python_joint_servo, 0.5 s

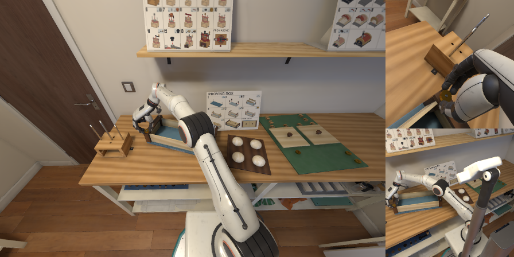R joints -29 52 51 14 82 -108, 639 470 1008, 1 0 -100, -21 98 0, 24, tips 21 44 177, 34 89 178, 9 90 178, -14 57 94, -31 56 85. Torso joints 544. Base. Head 0 44. Camera 25 159 1614, 72 0 -70, 0 -100 0
arm.servo_j([-0.502, 0.903, 0.885, 0.243, 1.439, -1.886])
arm.gripper.move(0.024)
arm.move_thumb(0.021, 0.044, 0.177)
arm.move_index(0.034, 0.089, 0.178)
arm.move_middle(0.009, 0.090, 0.178)
arm.move_ring(-0.014, 0.057, 0.094)
arm.move_little(-0.031, 0.056, 0.085)
torso.move(0.544)
base.move(0.000, 0.000, 0.000)
head.move(0.001, 0.767)

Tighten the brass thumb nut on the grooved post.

arm.servo_j([-0.501, 0.929, 0.844, 0.225, 1.486, -1.910])
arm.gripper.move(0.006)
arm.move_thumb(0.022, 0.056, 0.174)
arm.move_index(0.033, 0.082, 0.177)
arm.move_middle(0.009, 0.084, 0.176)
arm.move_ring(-0.014, 0.057, 0.090)
arm.move_little(-0.030, 0.056, 0.082)
